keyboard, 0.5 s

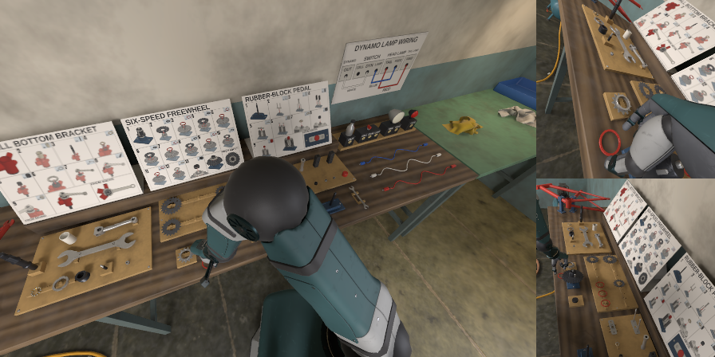R -212 747 257, 5 100 -3, -84 5 53, 31, tips 15 15 125, 15 78 125, 6 44 74. Base. Camera 796, 0 77 64, 100 0 0

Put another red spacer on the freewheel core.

> a7 r4 w5 i1 j2 z3 thumb 0 -3 1 index 0 4 1
